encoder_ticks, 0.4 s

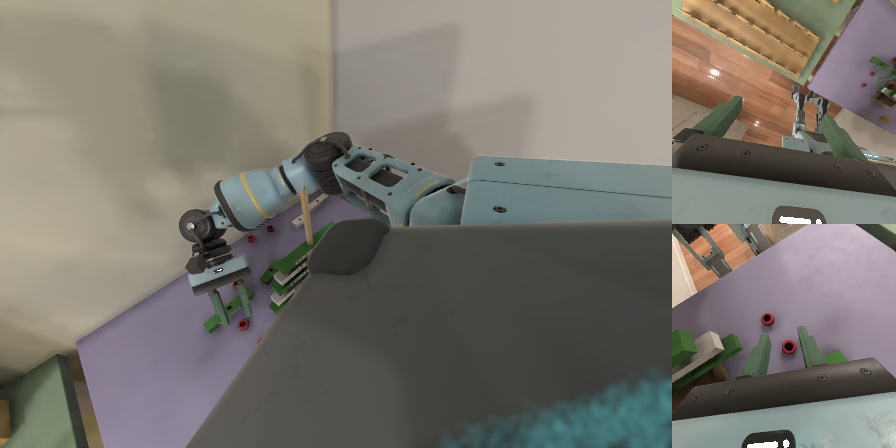R joints 107 37 -104 81 -49 81 -111, 441 -157 61, -58 43 -69, 59 81 0, 38. L joints 23 140 34 89 143 -108 26, 372 344 548, 0 0 -100, 0 -100 0, 110. Torso joints 401. Base. Head -63 45. Camera 153 -72 549, 32 -63 -71, -89 -46 0
3267,2472,866,2972,1492,2972,790,38,2311,3643,2435,3058,3676,816,2344,110,401,0,0,2048,1334,2558

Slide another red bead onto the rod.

3244,2454,847,2940,1490,2953,760,38,2310,3642,2434,3060,3676,818,2345,110,402,0,0,2048,1334,2558
